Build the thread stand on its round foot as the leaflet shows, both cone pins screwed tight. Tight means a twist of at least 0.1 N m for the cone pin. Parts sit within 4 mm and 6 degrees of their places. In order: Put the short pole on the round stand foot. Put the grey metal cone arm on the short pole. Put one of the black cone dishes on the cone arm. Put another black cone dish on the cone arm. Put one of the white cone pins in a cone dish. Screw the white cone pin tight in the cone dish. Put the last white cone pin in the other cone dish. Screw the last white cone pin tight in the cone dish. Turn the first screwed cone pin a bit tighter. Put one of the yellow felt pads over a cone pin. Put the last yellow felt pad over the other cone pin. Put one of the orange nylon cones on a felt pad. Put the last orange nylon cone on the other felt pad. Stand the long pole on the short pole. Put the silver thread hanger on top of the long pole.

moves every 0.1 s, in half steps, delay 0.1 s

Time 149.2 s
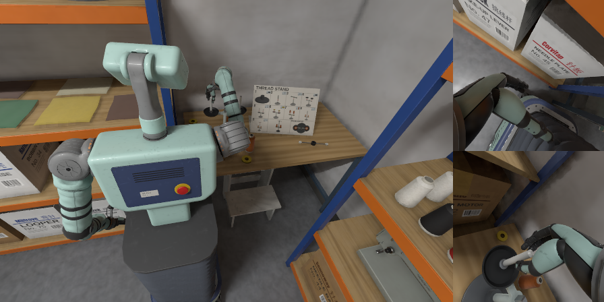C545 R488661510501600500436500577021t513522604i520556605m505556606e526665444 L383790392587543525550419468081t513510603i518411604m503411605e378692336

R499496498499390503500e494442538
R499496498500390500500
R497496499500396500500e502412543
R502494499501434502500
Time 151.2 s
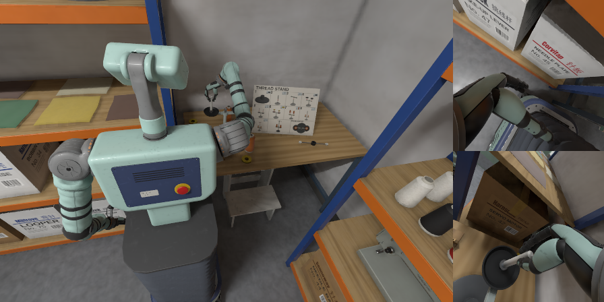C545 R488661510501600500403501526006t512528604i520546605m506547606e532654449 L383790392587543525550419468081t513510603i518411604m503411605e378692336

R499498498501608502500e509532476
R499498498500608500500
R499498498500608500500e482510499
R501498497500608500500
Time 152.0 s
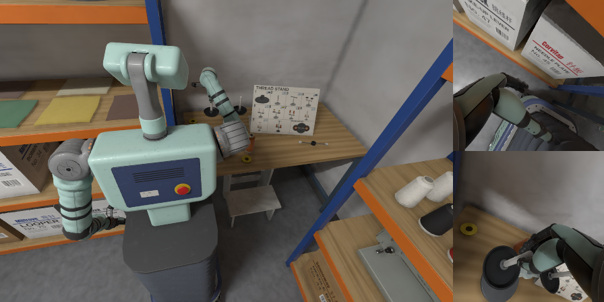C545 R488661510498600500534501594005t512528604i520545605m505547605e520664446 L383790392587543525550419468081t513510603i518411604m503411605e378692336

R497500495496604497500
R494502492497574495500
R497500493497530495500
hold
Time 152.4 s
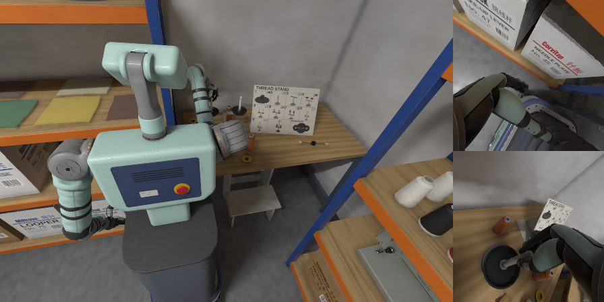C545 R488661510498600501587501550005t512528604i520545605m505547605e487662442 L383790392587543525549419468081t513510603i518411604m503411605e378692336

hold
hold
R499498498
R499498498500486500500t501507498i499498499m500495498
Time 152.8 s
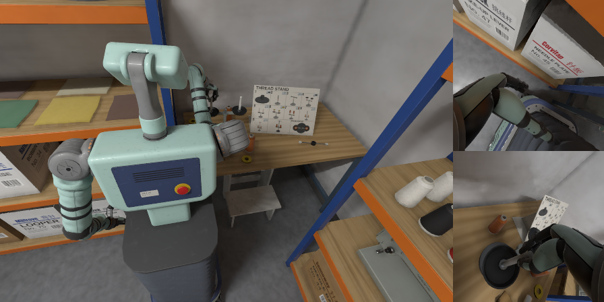C545 R488661510500600500588500548005t512528604i520545605m505547605e486661442 L383790392587543525550419468081t513510603i518411604m503411605e378692336

R501496497500446500500t500502500i500499500m500499500e542528496
R504496498501408502500t500499500i500501500m500501500
R504496498501392502500t499499500i500501500m500502500e613532507
R504496498500390500500t499498500i500502500m500502500
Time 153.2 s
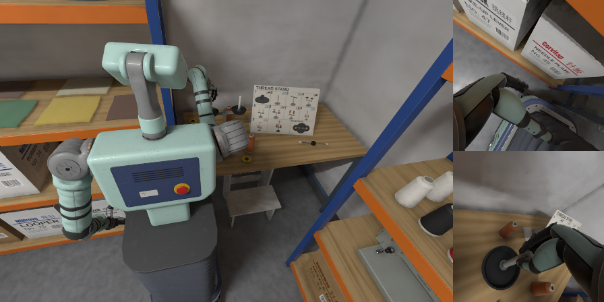C545 R488661510500600500564500577007t513527605i520546605m505547606e495667442 L383790392587543525549419468081t513510603i518411604m503411605e378692336

R504498498500390500500t499498500i500502500m500503500
R502498499499390503500t500494500i500508500m500508500
R501496497499390503500
R501494497499390503500i500506500
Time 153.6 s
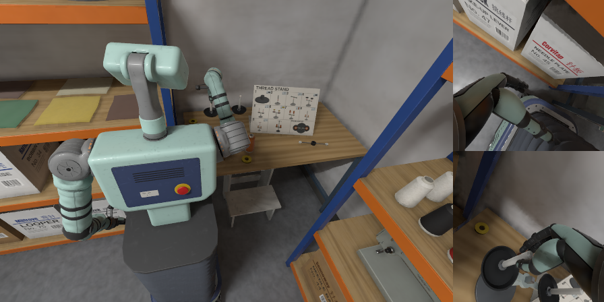C545 R488661510501600500486500599014t512524605i520550605m505552606e519668443 L383790392587543525550419468081t513510603i518411604m503411605e378692336

R502496499499390503500t500500499e526474514
R502496499500392504500t500502499
R502494499500390504500t500502500m500500499e499454531
R502494499501390502500
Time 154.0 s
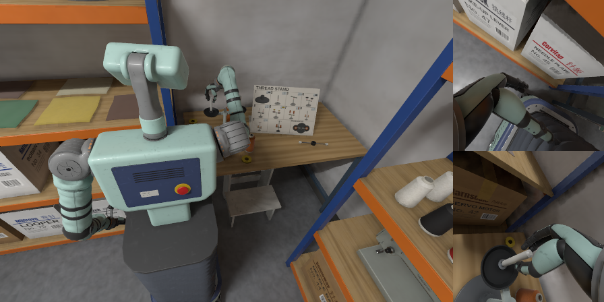C545 R488661510501600500418501557022t513522604i520556605m505557606e527662446 L383790392587543525550419468081t513510603i518411604m503411605e378692336

R499494498501390502500
R499494498501406502500e504416538
R501494497501450502500
R503494496500486500500
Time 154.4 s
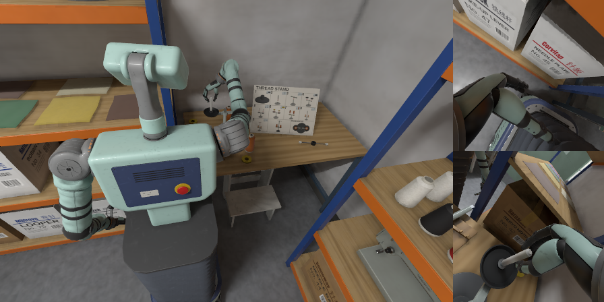C545 R488661510500600500402500480021t513523604i520556605m505556605e526647454 L383790392587543525550419468081t513510603i518411604m503411605e378692336

hold
Rt500504500i500497500m500497500
Rt500505500i500496500m500496500
Ri500496500m500496500
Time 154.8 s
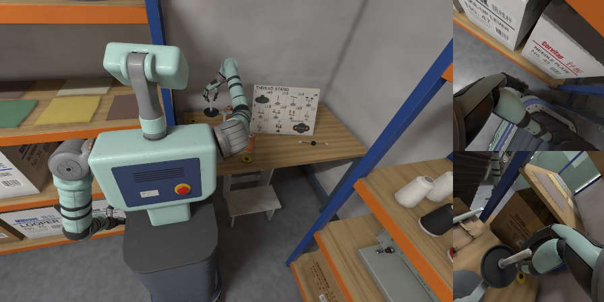C545 R488661510500600500404500473019t513523604i520555605m505556605e527645455 L383790392587543525550419468081t513510603i518411604m503411605e378692336

Rt500504500i500495500m500496500
Rt500504500i500495500m500496500
Rt500504500i500495500m500496500
R501498497500514500500t500499500i500501500m500496500
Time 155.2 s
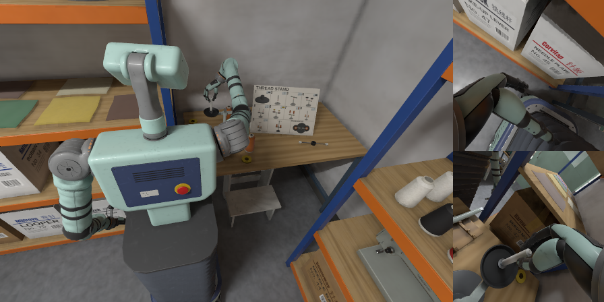C545 R488661510500600500404500474009t513528605i520550606m505551605e527645455 L383790392587543525550419468081t513510603i518411604m503411605e378692336

R501498497500556500500m500496500
R502498499500592500500i499501499m500496500
R504498498500606500500m500495500e528562461
R501496497501608502500t500503500i500498500m501500500
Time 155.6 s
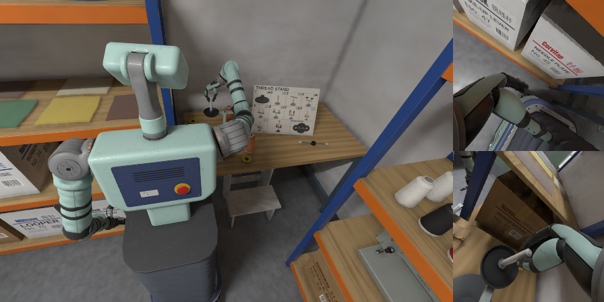C545 R488661510501600500401501513008t513527605i520551605m505546605e531652450 L383790392587543525550419468081t513510603i518411604m503411605e378692336

R499496498501608502500t501507498i500496499m500500499e515540471
R499498498500606500500t501511497i499494499m500498498
R498498496500606500500t502511496i499494498e492516493
R499496498500608500500i499493498m500497499
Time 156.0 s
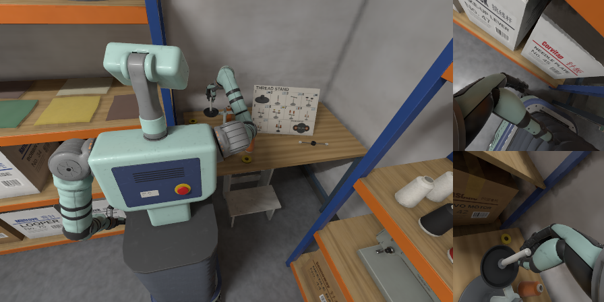C545 R488661510500600500442500581004t512530604i520550605m505544604e535661444 L383790392587543526550419468081t513510603i518411604m503411605e378692336

R499498498500608500500e451504509
R499496498500606500500
R499496498499604498500i498493497e385516505
R498494501499602498500e329522487
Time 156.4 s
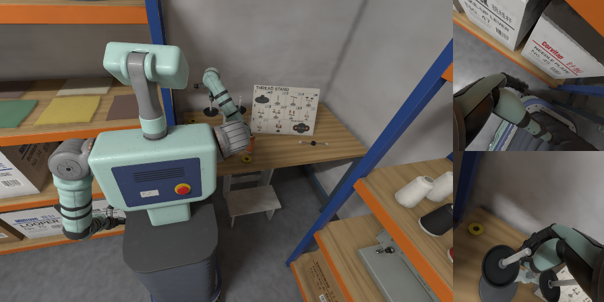C545 R488661510498600500521500598001t511532603i521550605m505542604e525663445 L383790392587543525550419468081t513510603i518411604m503411605e378692336

R497496499499604498500t505508498
R497502493496590495500t504506498i499494498
R496500491497514495500t501502500i500498500e449498486
R497498495500434496500t499500500i500501500m500501500
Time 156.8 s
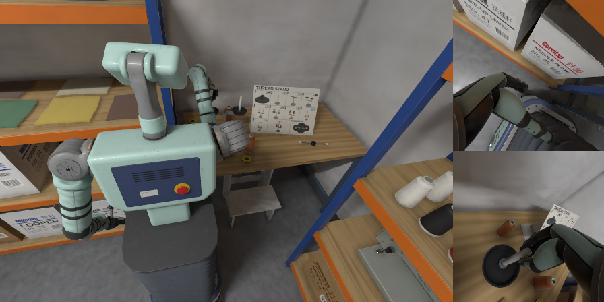C545 R488661511497600500582502557002t511531604i521550605m505542604e490663443 L383790392587543525550419468081t513510603i518411604m503411605e378692336

R504498498501398497500t500499500m500502500
R505498497501390497500t500498499i500501499m500503500e623516509
R501498497499388498500t500497500i500502500m500503501
R499498498497388499500t500494500i500506500m500508501
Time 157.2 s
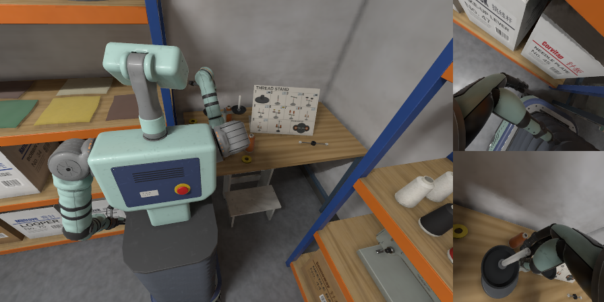C545 R488661510500600501532499595005t511530604i521551605m505543603e507669442 L383790392587543525550419468081t513510603i518411604m503411605e378692336

R501498497498390501500t501494501i499505500m500511501
R502496499499390503500t502496501i499502500
R502496499499388503500e529476515
R502496499499390503500t501499500
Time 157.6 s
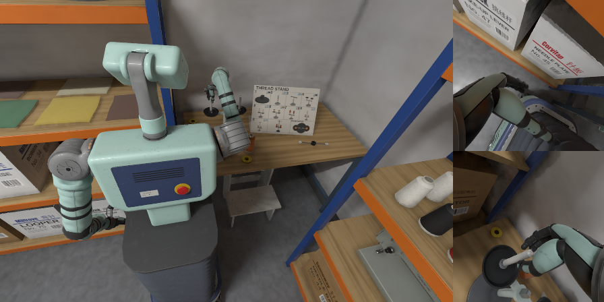C545 R488661510501600500451500587018t511524604i520556605m505554605e525666443 L383790392587543525550419468081t513510603i518411604m503411605e378692336

R502496499499390503500e499456531
R501496497498390501500m500501500
R497496499501390502500
R499494498501398502500e502412541
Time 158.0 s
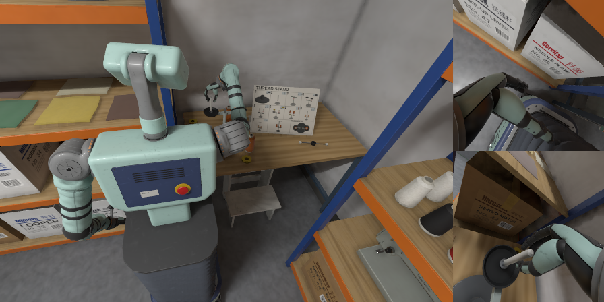C545 R488661510501600500403501522020t512523604i520556605m505555605e526657449 L383790392587543525550419468081t513510603i518411604m503411605e378692336

R501494497501438502500
hold
R501496497500498500500
R501496497t500502500i500498500m500498500
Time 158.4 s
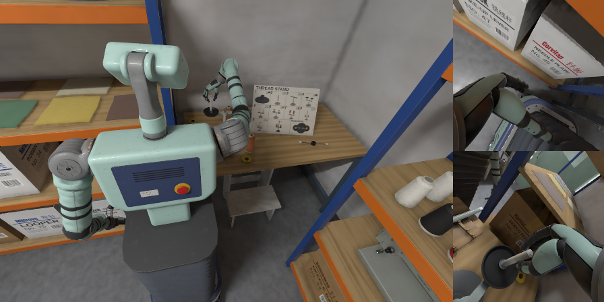C545 R488661510499600500404499474020t512523604i520556605m505556605e526645455 L383790392587543525550419468081t513510603i518411604m503411605e378692336

Rt500505500i500496500m500496500
Ri500495500
Rt500504500i500495500m500496500
Rt500504500i500495500m500496500
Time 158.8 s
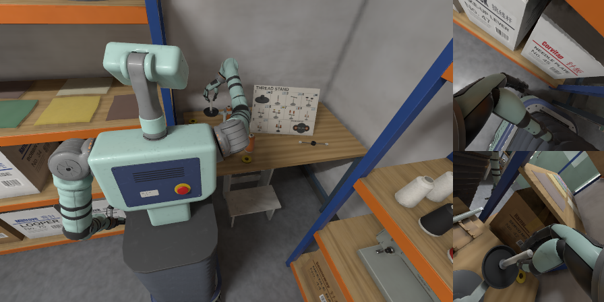C545 R488661510500600500403500474013t512526604i520552605m505553605e526645455 L383790392587543525550419468081t513510603i518411604m503411605e378692336

Rt500504500i500495500m500496500
R501496497500508500500t500502500m500496500
R501498497500546500500t500501500i500499500m500501500
R501498497500586500500t501505498i499497499m500499499
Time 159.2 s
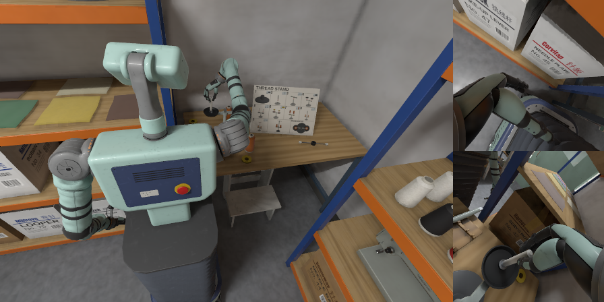C545 R488661510500600500403500476007t512529605i520548606m505549605e527645454 L383790392587543525550419468081t513510603i518411604m503411605e378692336

R503498496500604500500t502510497i499496498m500497498
R503496496500608500500t502511496i499495498m500495498e525554464
R501496497501608502500m499494498
R499498498501608502500e508530479
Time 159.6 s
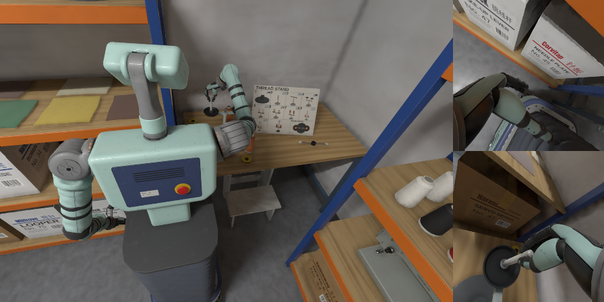C545 R488661510501600500412501548005t512530604i520547605m506550605e533658447 L383790392587543525550419468081t513510603i518411604m503411605e378692336

R499498498500608500500
R499498498500608500500e478508501
R499498498500608500500
R499498498500608500500e428508511
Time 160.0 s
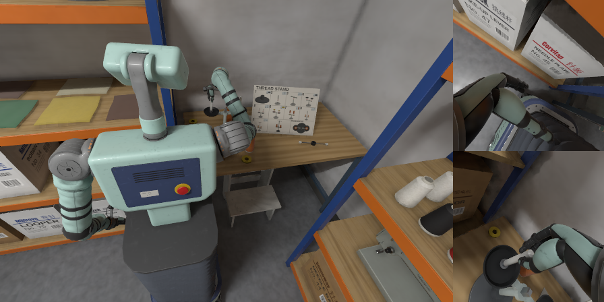C545 R488661510500600500476500597005t512531604i520547605m505549605e533662444 L383790392587543525550419468081t513510603i518411604m503411605e378692336

R500498500500604500500
R501494502500600500500e341522490
R500496500499602498500
R497502493496602497500
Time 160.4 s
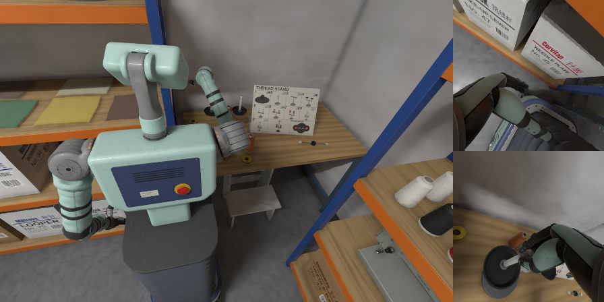C545 R489660511497600501553500585004t512531604i521547605m505549605e509665445 L383790392587543525550419468081t513510603i518411604m503411605e378692336

R496502491497570495500
R497500495497526495500
R501498497498504496500
Rt503506499m501496498
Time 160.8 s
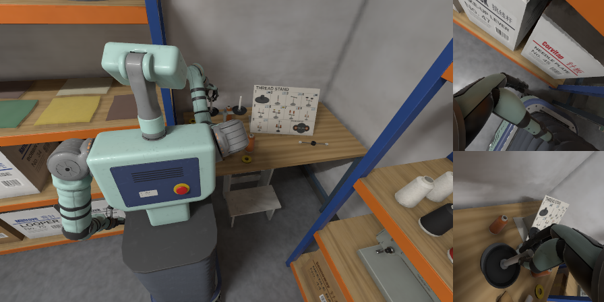C545 R488661510499600500588501548004t512531604i521547605m505549605e486662442 L383790392587543525549419468081t513510603i518411604m503411605e378692336

hold
Rt503505499i499497499
R502498499500468500500t501503499i499499499m499498499e523518498
R504498498500422500500t499500499i500501500m499500500
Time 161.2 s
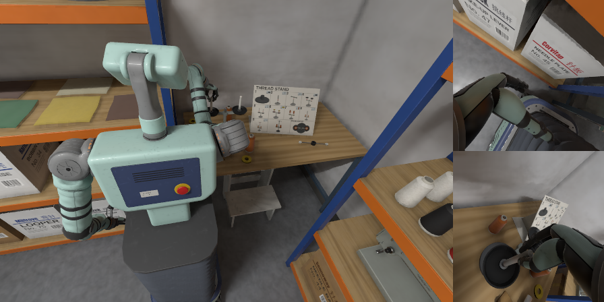C545 R488661510500600500588500548005t512530604i521547605m506549605e486662442 L383790392587543525550419468081t513510603i518411604m503411605e378692336

R505496497501398502500t499499499i500501500m499501500
R504496498501390502500t499499500i500501500m500502500e623522509
R504496498500388500500t499498500i500502500m500503500
R504498498498390501500t499497500i500504500m500505500
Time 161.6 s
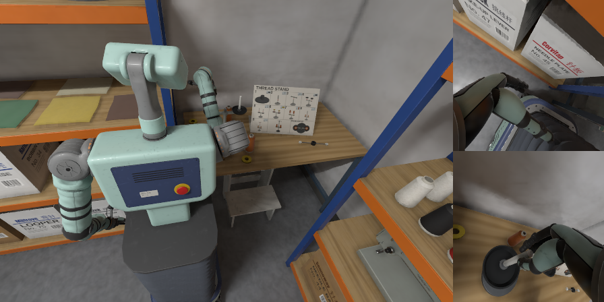C545 R488661510500600500537499593008t512528604i521549605m505550605e505669442 L383790392587543525550419468081t513510603i518411604m503411605e378692336

R501496497499390503500t500494500i500506500m500505500
R501496497499390503500t501496500i500505500
R502496499499390503500m501502500
R502494499500390504500e515470517
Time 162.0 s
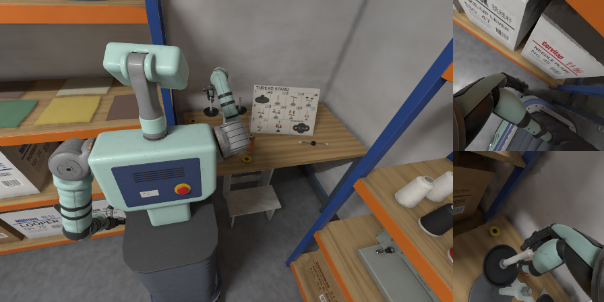C545 R488661510501600500456501590019t512524604i521554605m505555605e524666443 L383790392587543525550419468081t513510603i518411604m503411605e378692336

R502494499500392504500
R501496497501392502500e495448536
R501496497501392502500
R497494499501392502500e502412543
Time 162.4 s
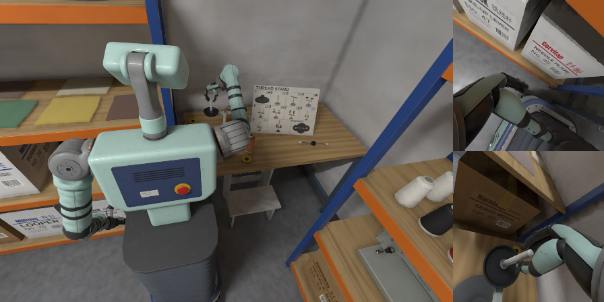C545 R488661510500600500404500528020t512523604i521556605m506556605e526658449 L383790392587543525550419468081t513510603i518411604m503411605e378692336

R502494499500426500500
R504494498500472500500
hold
Ri499499500m500499500
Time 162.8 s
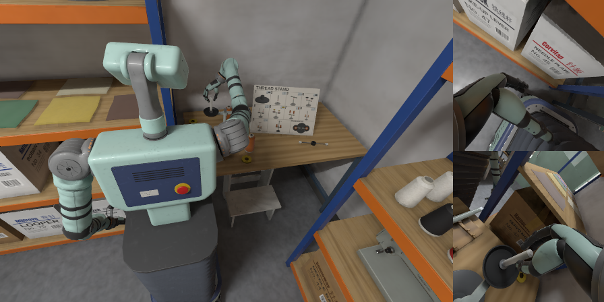C545 R488661510500600500403500474020t512523604i521556605m506556605e526645455 L383790392587543525550419468081t513510603i518411604m503411605e378692336

Rt500504500i499495500m500495500
R501498497
Ri500495500m500495500
Rt500503500i500495500m500495500
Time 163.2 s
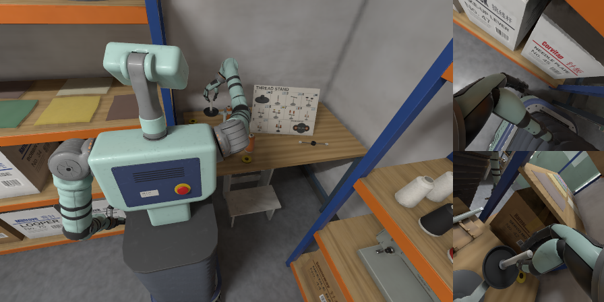C545 R488661510500600500403500474014t513526604i520552605m506553605e526645455 L383790392587543525550419468081t513510603i518411604m503411605e378692336

Rt500503500i500495500m500495500
Ri500494500m500495500
Rt500498500m500501500
Rt500504499i500498499m500498499
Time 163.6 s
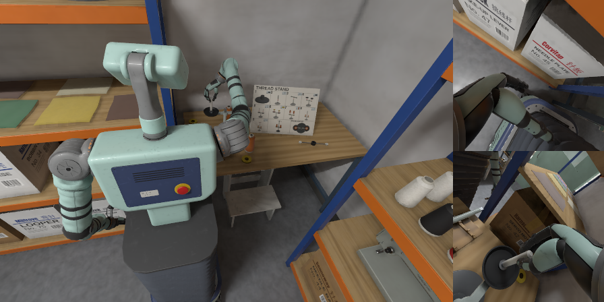C545 R488661510500600500403500474007t513527604i520547606m506548606e526645455 L383790392587543525550419468081t513510603i518411604m503411605e378692336

Rt501509498i499498498m499497498
Rt501510497m499496498
R501498497500532500500t501508498i499497499
R501498497500578500500i499496499
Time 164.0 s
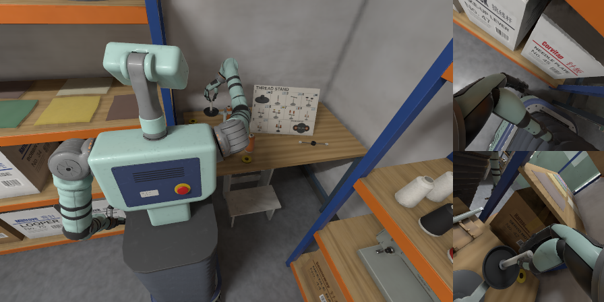C545 R488661510500600500403500474006t513529604i520547605m505548605e526645455 L383790392587543525550419468081t513510603i518411604m503411605e378692336

R501496497500602500500i499495498m500495498
R501496497500608500500t501508497i499495498m500494498
R501498497501608502500t502510497i499495498e520546467
R501498497501606502500
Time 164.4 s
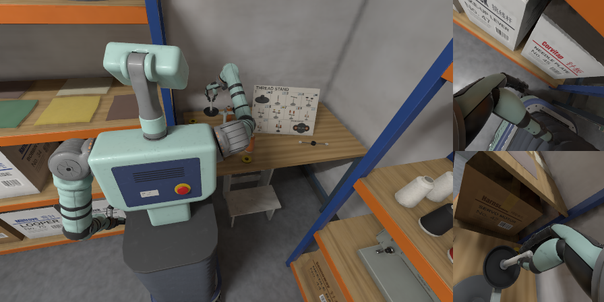C545 R488661510501600499409501542005t512529604i520546605m505548605e533656447 L383790392587543525550419468081t513510603i518411604m503411605e378692336

R499498498500608500500e498522486
R499498498500608500500
R499498498500608500500e466506507
R501498497500608500500
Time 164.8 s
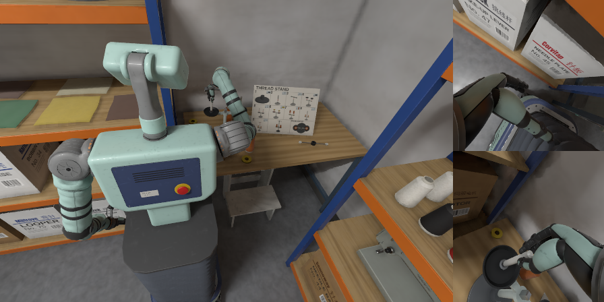C545 R488661510500600500470500595005t512529604i520546605m505548605e533662444 L383790392587543525550419468081t513510603i518411604m503411605e378692336

R501496497500606500500e406512511
R500494500500602500500e355522497
R499496503499602498500
R498500496498606496500
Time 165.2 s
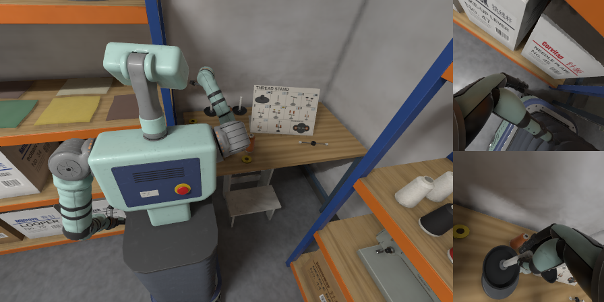C545 R489661511497600501548501588005t512529604i520546605m505548605e513665445 L383790392587543525550419468081t513510603i518411604m503411605e378692336

R495502489497556495500t501505499i499498500m500497499e391484480
R497500493499468494500t499500500i500499500m500501500e502514490
R504498498501412497500t500499500i500501500e582532501
R505498497499392498500t500499500i500501500m500502500e619526509
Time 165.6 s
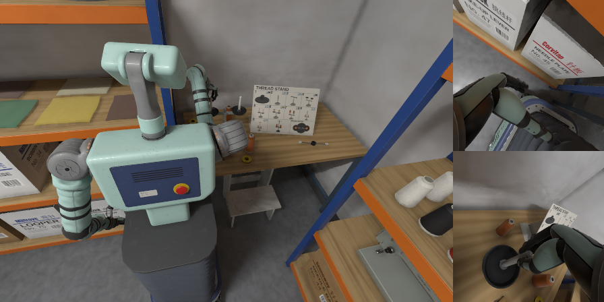C545 R488661510499600501574500567006t512528604i520546606m505548606e492665441 L383790392587543525549419468081t513510603i518411604m503411605e378692336

R503498496499388498500t500498500i500502500m500502500
R499498498500388500500t500498500i500503500m500503500
R499498498498388501500t500494500i500508500m500507500
R501498497498388501500m500506500
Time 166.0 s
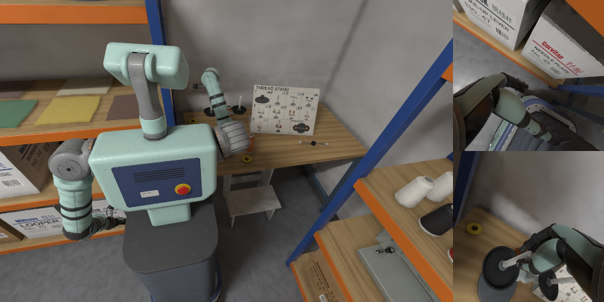C545 R488661510500600501501499600011t513526605i520548606m505550606e516668443 L383790392587543525550419468081t513510603i518411604m503411605e378692336

R502496499499390503500e537480509
R504496498499390503500t500501500
R501496497499388503500i500501500e506460526
R499496498499388503500t500501500
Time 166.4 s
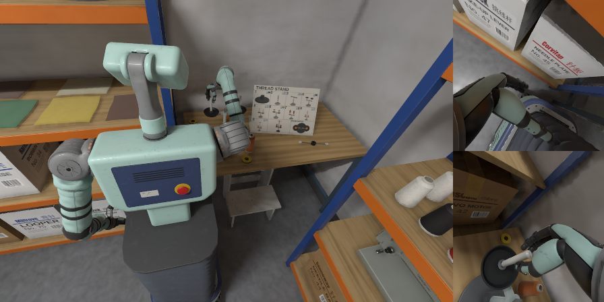C545 R488661510501600500427501568022t512521605i520555606m505556606e526664445 L383790392587543525550419468081t513510603i518411604m503411605e378692336

R499496498501390502500
R499496498501392502500e498418543
R502494499501418502500e503424534
R504494498500462500500
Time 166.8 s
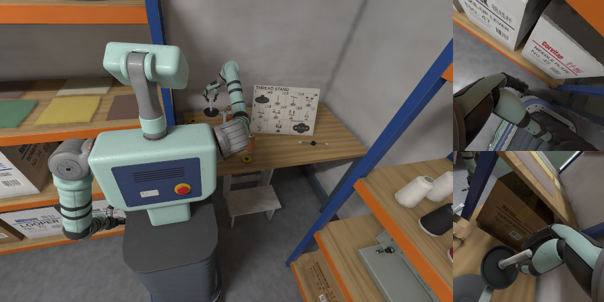C545 R488661510500600500400500490021t513522605i520556606m505556606e526650453 L383790392587543525550419468081t513510603i518411604m503411605e378692336

hold
hold
R501496497t500505500i500494500m500494500
hold
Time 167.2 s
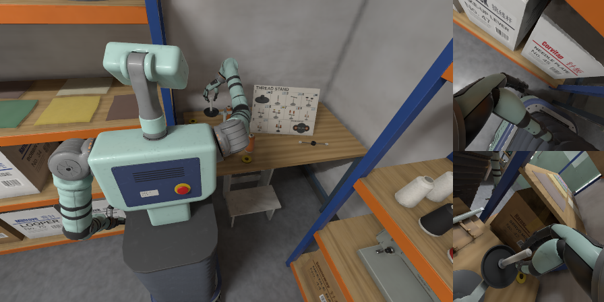C545 R488661510500600500404500473021t513522605i520556606m505556606e527644455 L383790392587543525550419468081t513510603i518411604m503411605e378692336

Rt500505500i500494500m500494500
Rt500505500i500493500m500494500
Rt500505500i500493500m500494500
Rt500500499i499499499m500494499
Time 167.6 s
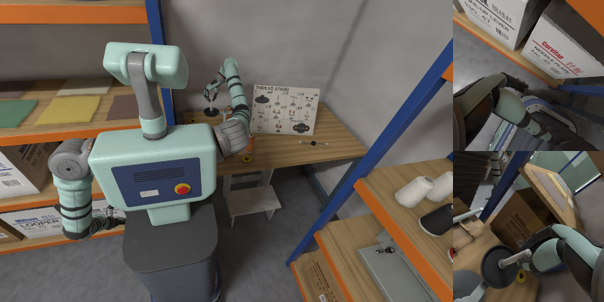C545 R488661510500600500404500474009t513528605i521550606m505549606e527644455 L383790392587543525550419468081t513510603i518411604m503411605e378692336

R501498497500524500500t500503499i499495498m500499499
R501498497500568500500t501507498i499494498m500499499
R501498497500598500500t501512497i499492498m500497498e532568461
R503498496501608502500t503513496m500495498
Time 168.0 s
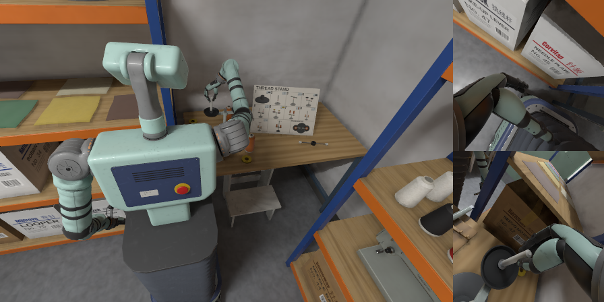C545 R488661510500600500400500498006t512528605i521547606m505546605e530649452 L383790392587543525550419468081t513510603i518411604m503411605e378692336

R501496497501608502500i498492497e521550464
R499496498500608500500i497492497
R499498498500608500500e501524484
R499498498500608500500t505511497
